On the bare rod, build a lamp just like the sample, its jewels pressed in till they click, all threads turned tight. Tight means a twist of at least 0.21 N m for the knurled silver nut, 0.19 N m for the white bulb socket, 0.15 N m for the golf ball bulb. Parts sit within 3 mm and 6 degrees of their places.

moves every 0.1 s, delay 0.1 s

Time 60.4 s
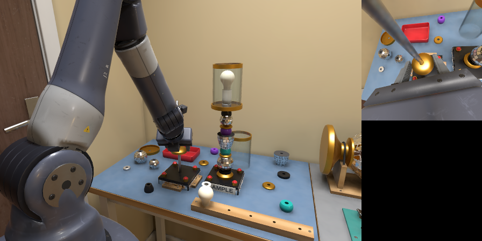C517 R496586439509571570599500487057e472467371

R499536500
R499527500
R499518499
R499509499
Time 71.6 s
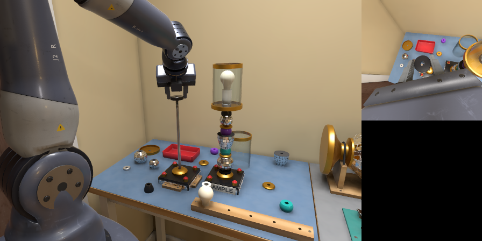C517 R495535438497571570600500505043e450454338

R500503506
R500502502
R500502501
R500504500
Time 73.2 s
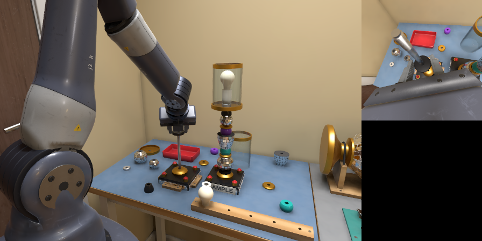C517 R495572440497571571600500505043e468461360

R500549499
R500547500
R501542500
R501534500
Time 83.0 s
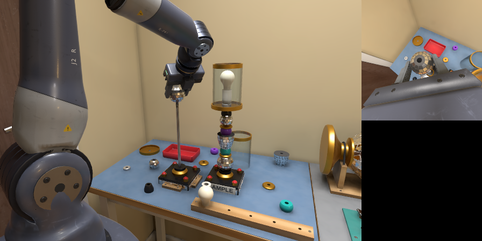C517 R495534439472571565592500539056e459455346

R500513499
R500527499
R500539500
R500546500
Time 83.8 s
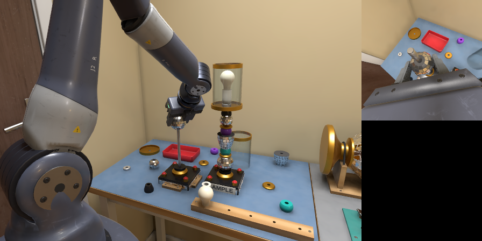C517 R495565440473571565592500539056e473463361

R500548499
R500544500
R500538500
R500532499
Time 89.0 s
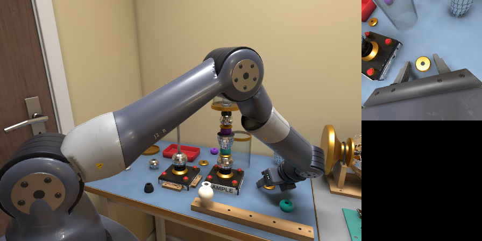C517 R571612423484571569597500522061e524510361

hold
R499499499500500500474
hold
hold
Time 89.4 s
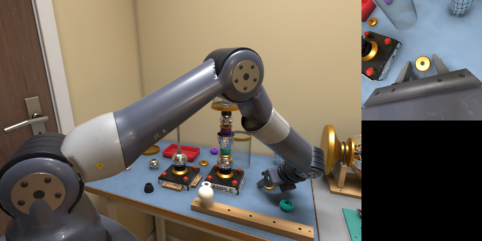C517 R571612423484571569597500522047e524510361

hold
hold
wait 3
R497490499
R492479497
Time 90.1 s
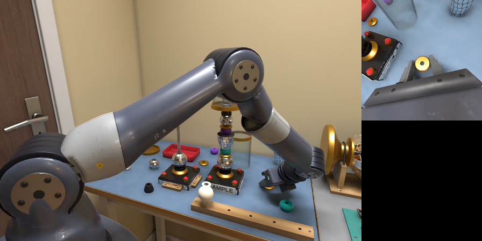C517 R571612423484571569597500522041e524510361

R482467493500498500500
R471460488500497500500
R463457485500496500500
R458459484500496500500
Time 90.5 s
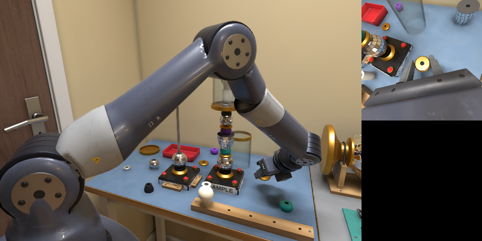C517 R562597419483571568597500525041e515492358

R456460484500496501500
R455460484500496501500
R454460486
R454461489500497500500
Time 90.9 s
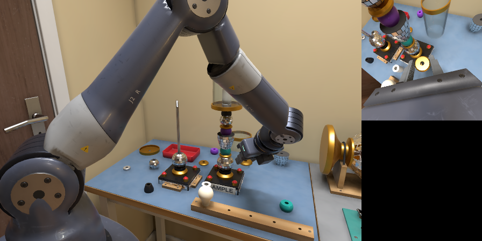C517 R546582414480571568596500529041e504478354

R454461493
R454461498
R456462506
R458462513500501501500
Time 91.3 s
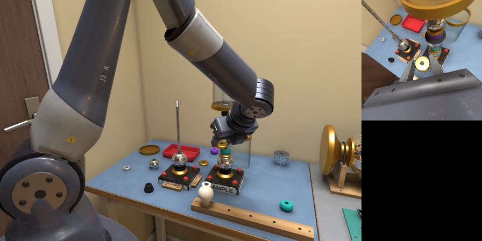C517 R523563411478571567595499531041e478461347

R460461519500503501500
R462460523501504500500
R465461526501504500500
R469463526501504501500
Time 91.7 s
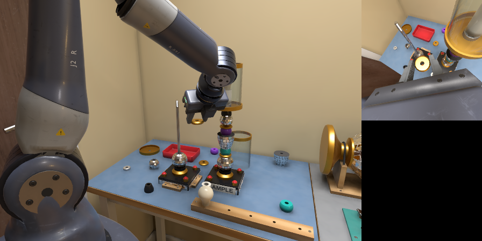C517 R508548419481571568596500528041e463456343

R477472522501503501500
R484480517500503500500
R492489511
R497495506
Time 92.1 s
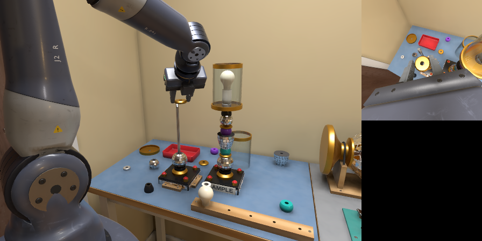C517 R497536429484571569597500523041e452454338

R500499503
hold
R500499499
hold
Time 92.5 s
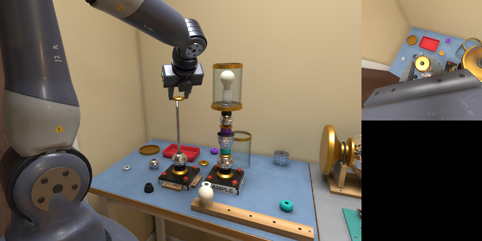C517 R497535431484571569598500522041e452454338

R500500500
R498501507
R497501514
R496500517
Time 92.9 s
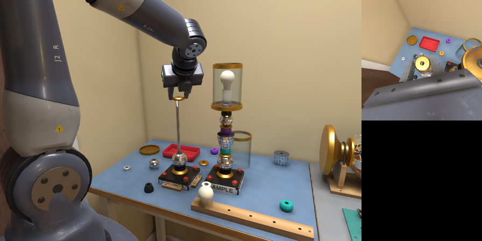C517 R496535433484571569597500522041e453454340

R497500516501500500500
R497501512
R498502506
R499502502
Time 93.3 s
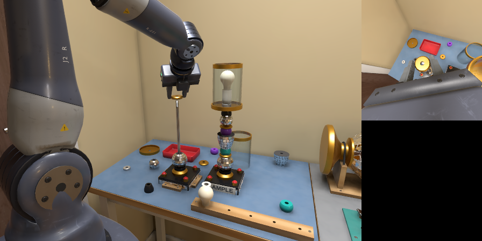C517 R495535439484571569597500522041e455454342

R500502500
R500504499
R500505499
R501504499
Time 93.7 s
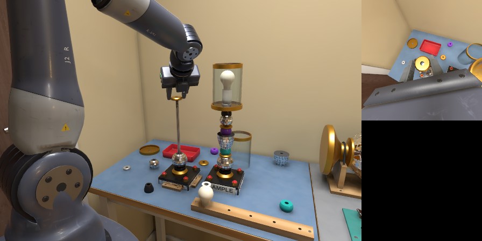C517 R495537439484571569597500522041e455455343

hold
R500500500
hold
R500501500
R500512500
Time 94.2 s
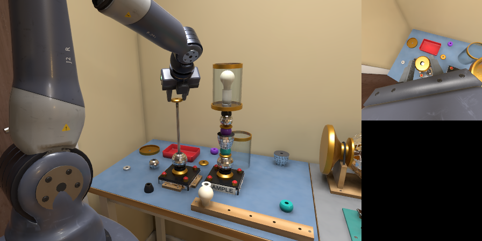C517 R495538439484571569597500522041e456455343

R500525499
R500537500
R500546500
R500549500
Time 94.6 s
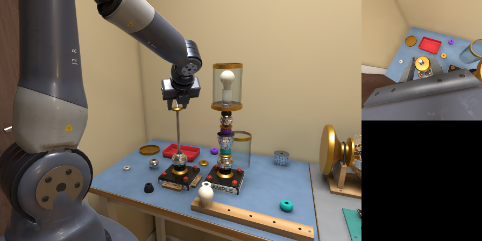C517 R495550440484571569598500522041e462457350

R500550500
R500549500
R500544500
R500538500
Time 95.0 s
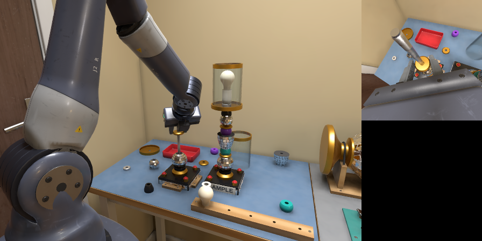C517 R495569440484570569598500522041e470461360

R500531500
R500522500
R499515500
R499508500
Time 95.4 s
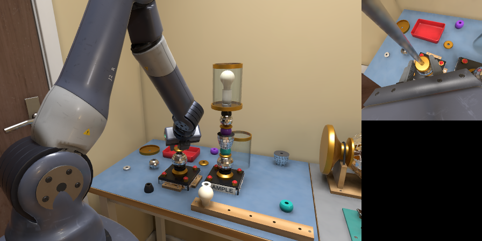C517 R495583440485570569598500522041e478468368

R500502500500500500513
hold
hold
hold
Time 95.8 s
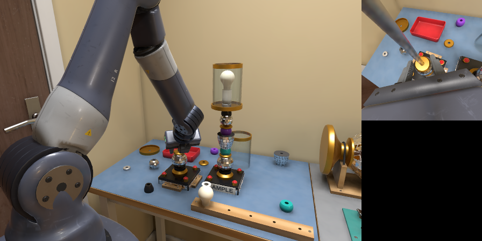C517 R495585440485571569598500522054e479469370

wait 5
R501500499
hold
hold
hold
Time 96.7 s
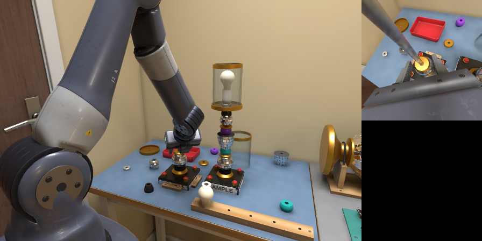C517 R495586440485571569598500522054e479469370

R503494492
R507489482
R516490473500502501500
R526495466501503501503
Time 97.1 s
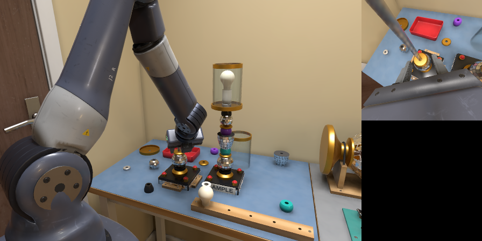C517 R498583435485571569598500522054e478467366

R537501463501503500500
R544507461499503500500
R550510463498502500500
R553511466498502499500
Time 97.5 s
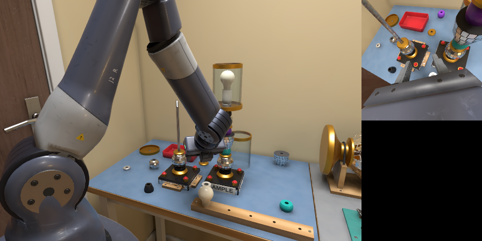C517 R517584416488570570599500517057e489468356

R555511470500501500500
R555510472503500500500
R556511473503501500500
R557511474502503500500
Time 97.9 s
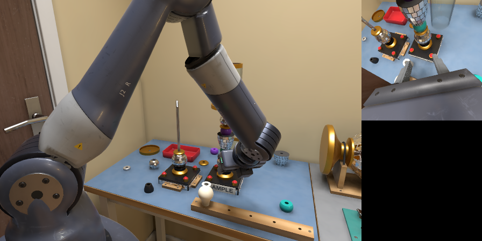C517 R541589403488569572599500516057e505477349

R557511475500504500500
R555511476499505500500
R551513478498506499500
R545515482498506499500
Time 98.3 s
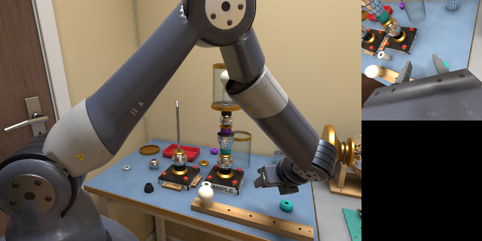C517 R565595392493569572600501509057e516488342

R530513489498504499500
R516510494
R506507499
R501505500500501500500
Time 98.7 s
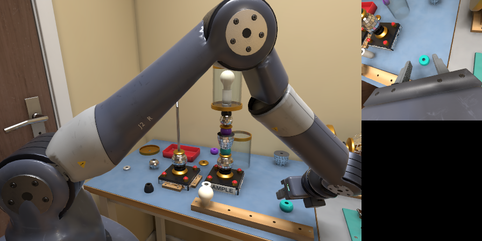C517 R574600389496570571600500506057e521495341

hold
hold
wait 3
R499499501
hold
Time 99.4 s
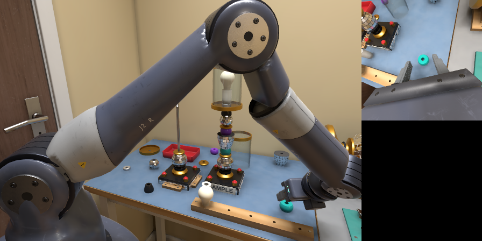C517 R574600389496570571600500505057e521495341

hold
hold
R498508506
R498517511
R498522512
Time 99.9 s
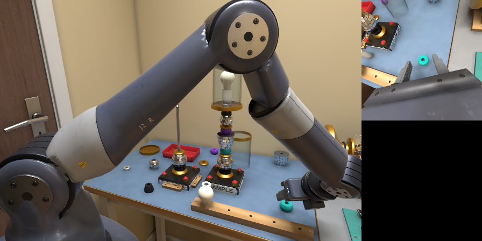C517 R574603391496570571600500505057e523498342

R499520509
R499515506
R499509502
R499504500
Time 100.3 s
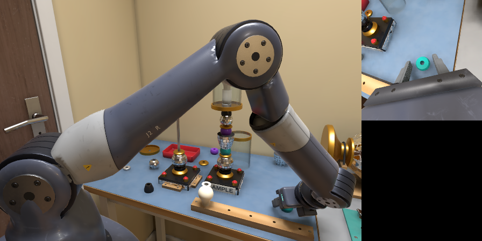C517 R574611395496570571600501505057e525503345

hold
hold
R500499500500500500475
hold
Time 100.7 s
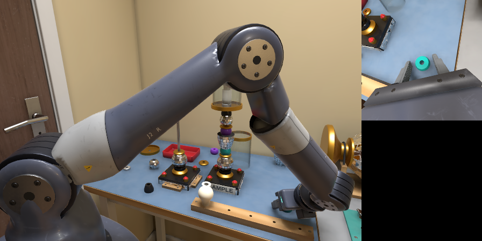C517 R574612395496570571600500505056e525503345

hold
hold
hold
hold
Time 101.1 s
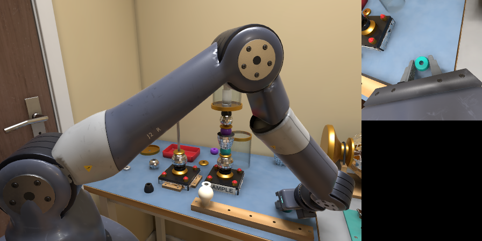C517 R574612395496570571600500505036e525503345

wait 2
R496490501
R492479502
R481467506
R469461510500499500500
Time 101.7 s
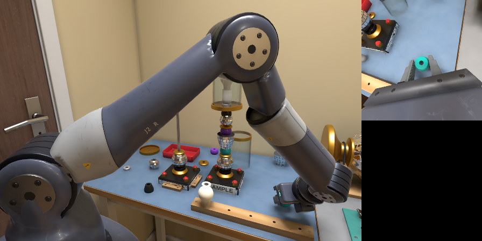C517 R570604396496570571600500505036e521495345

R461459513
R456459515500499500500
R454460515
R453461516500500500500
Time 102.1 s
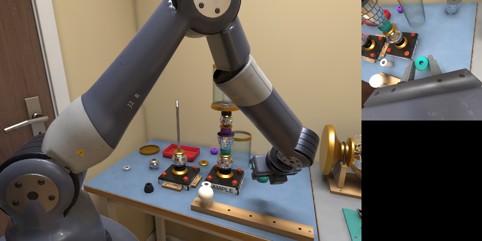C517 R555588402496571571600500506036e509481347

R454462516500501500500
R455462517500502500500
R454461517
R454461517501499501500
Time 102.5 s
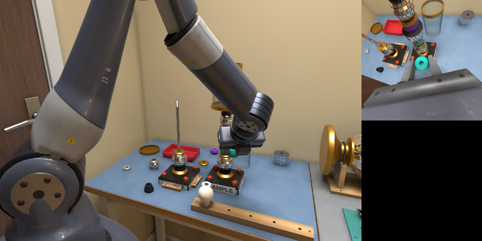C517 R532569410498571570600499503036e483463347

R455460518501498501500
R455460519500497500500
R456459519500498500500
R458459520
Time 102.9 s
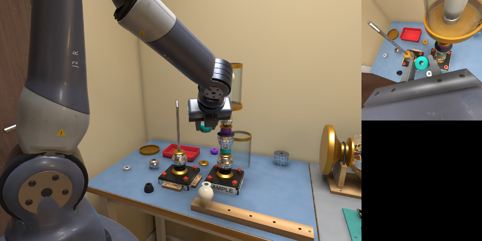C517 R513552419496571570600500506036e461455342

R460460521
R465464520
R475472518501501500500
R484481514
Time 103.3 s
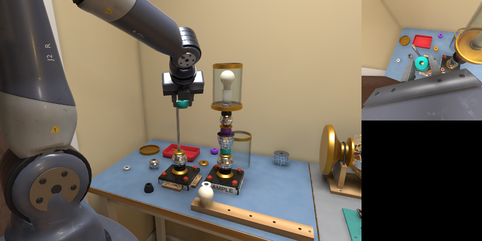C517 R499538427496571570600500506036e450453335

R492490509
R497495505500500501500
hold
hold
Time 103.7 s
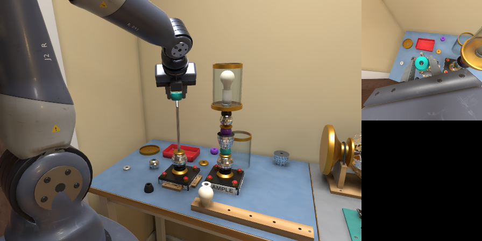C517 R495534430496571570600500505036e447453333

R501500500
hold
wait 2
R501500499
hold
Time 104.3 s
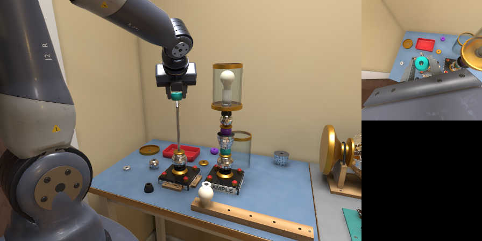C517 R496534430496571571600500505036e447453334

hold
hold
R500501507
R499501516
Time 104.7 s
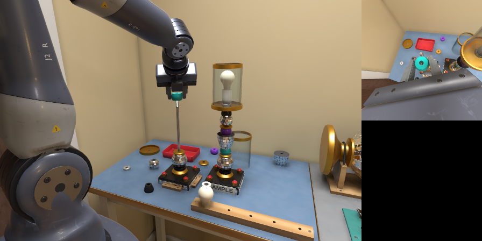C517 R496534431496571571600500505036e448453334

R499501519
R499500517
R499501513
R500502507
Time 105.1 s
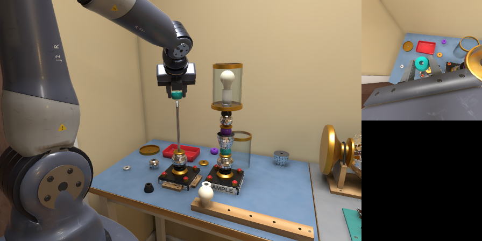C517 R495535439496571570600500505036e451454339

R500502502
R500502500
R500504500
R500505499
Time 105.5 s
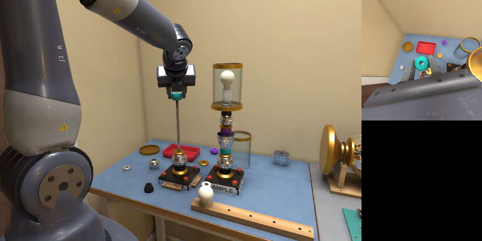C517 R495536440496571570600500505036e452454340

R500503499
hold
hold
R500513500
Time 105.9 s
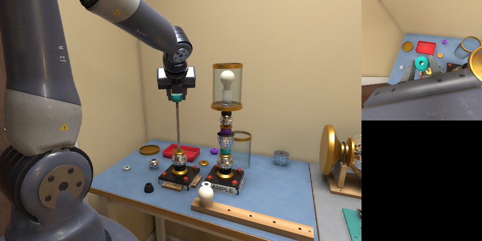C517 R495537440496571570600500505036e452454340

R500527500
R500538500
R500544499
R500547499
